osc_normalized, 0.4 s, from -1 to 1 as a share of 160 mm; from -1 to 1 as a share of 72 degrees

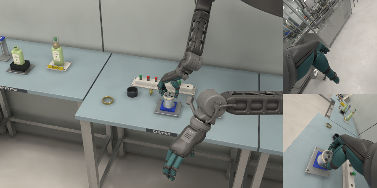R 183 -349 94, -1 6 -100, 39 -92 -6, 51, tips 15 12 124, 21 78 126, 4 79 125, -12 72 122. L 599 95 292, 0 0 -100, -100 0 0, 96, tips 15 12 123, 21 -106 124, 4 -106 125, -13 -107 122. Base. Camera 1210 593 1171, -53 -59 -61, -74 67 0

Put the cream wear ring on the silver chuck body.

[0.000, -0.004, -0.077, -0.038, -0.019, 0.000, 0.24, 0.000, 0.000, 0.000, 0.000, 0.000, 0.000, 0.000, 0.000, 0.000, 0.000, 0.000, 0.000, 0.000, 0.000, 0.000, 0.000, 0.000, 0.000, -1.00, 0.000, 0.000, 0.000, 0.000, 0.000, 0.000, 0.000, 0.000, 0.000, 0.000, 0.000, 0.000, 0.000, 0.000, 0.000]
